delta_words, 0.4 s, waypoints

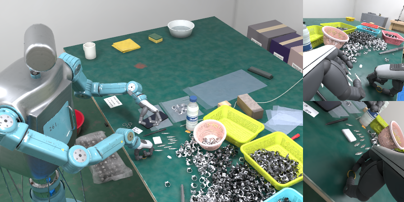R -52 1314 1401, 0 100 0, 86 0 50, 8, tips 18 29 107, 18 62 108, 6 43 68. L -28 1207 1509, -13 64 -75, -98 0 17, 21, tips 17 -22 107, 17 -71 108, 6 -44 74. Camera 1311, -1 57 82, 100 1 0

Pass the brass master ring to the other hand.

R right 1 up 19 tipaway 1 close 8t500502498i501496498m500501496 L left 1 up 2 near 12 tipnear 5 ccw 1 tipleft 10 open 1t500500500i499500499m500500500
